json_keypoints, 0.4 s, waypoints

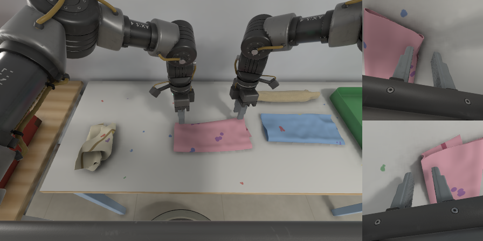R 524 -216 43, -20 -2 -98, -98 -10 20, 30. L 504 0 43, -20 -2 -98, 98 10 -20, 30. Base. Head 0 55. Camera 123 0 567, 57 0 -82, 0 -100 0
{"right": {"points": [547.7, -213.5, 160.3, 548.6, -213.7, 37.7, 499.7, -218.8, 47.6]}, "left": {"points": [527.8, 3.0, 160.1, 528.7, 2.9, 37.5, 479.6, -2.1, 47.5]}, "base": [0.0, 0.0, 0.000], "head": [0.001, 0.961]}

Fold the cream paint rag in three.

{"right": {"points": [515.8, -195.5, 229.6, 535.4, -185.1, 108.7, 482.5, -188.0, 111.6]}, "left": {"points": [497.1, 74.2, 230.1, 516.4, 70.6, 108.7, 463.2, 67.7, 112.1]}}
